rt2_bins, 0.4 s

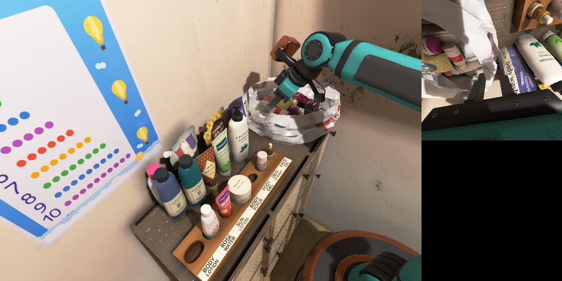R 584 -103 140, 51 14 -85, -13 99 8, 29. Camera 306 447 601, 52 -48 -71, -76 -64 -13

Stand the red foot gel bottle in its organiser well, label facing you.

0 142 79 120 117 200 109 187
